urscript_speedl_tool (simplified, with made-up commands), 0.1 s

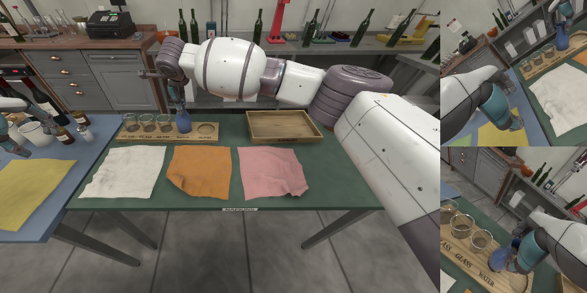R -172 369 601, 0 100 0, -16 0 99, 52, tips 22 21 153, 34 94 155, 9 94 154. L -530 313 331, 0 100 0, -1 0 -100, 72, tips 22 -12 153, 34 -104 155, 9 -104 155. Base. Head 0 46. Camera 1333, 0 72 70, 100 0 0

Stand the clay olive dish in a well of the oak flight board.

right: speedl(in_tool([0.000, 0.000, -0.110, 0.00, 0.00, 0.00]), a=5)
right: rq_move(140)
right: set_thumb([0.001, -0.015, 0.000])
right: set_index([0.000, 0.000, 0.000])
right: set_middle([0.000, 0.019, 0.001])
left: speedl(in_tool([0.000, 0.000, 0.000, 0.00, 0.00, 0.00]), a=5)
left: rq_move(101)
left: set_thumb([0.000, 0.000, 0.000])
left: set_index([0.000, 0.000, 0.000])
left: set_middle([0.000, 0.000, 0.000])
set_base([0.000, 0.000, 0.00])
set_head([0.00, 0.00])
